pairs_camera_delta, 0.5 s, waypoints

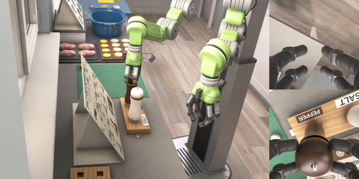R -10 -41 1475, -8 85 52, -17 50 -85, 40, tips 19 -28 130, 18 28 131, -18 28 130, -18 -28 131. L 231 104 1142, -7 85 52, 60 45 -66, 21, tips 18 18 147, 18 -18 147, -18 -18 146, -18 18 147. Base. Camera 887, 8 -85 -51

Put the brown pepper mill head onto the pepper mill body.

R: position x=+2 y=-54 z=-4 rotation rx=+1.7 ry=-21.7 rz=-13.0 grip=+8 thumb thumb_x=+0 thumb_y=-4 thumb_z=+0 index index_x=+0 index_y=+4 index_z=-1 middle middle_x=+0 middle_y=+3 middle_z=+0 ring ring_x=+0 ring_y=-4 ring_z=-1 | L: position x=+0 y=+0 z=+0 grip=+1 thumb thumb_x=+0 thumb_y=+0 thumb_z=+0 index index_x=+0 index_y=+0 index_z=-1 middle middle_x=+0 middle_y=+1 middle_z=+0 ring ring_x=+0 ring_y=+0 ring_z=+0 | base forward=+0 left=+0 turn_left=+0.0
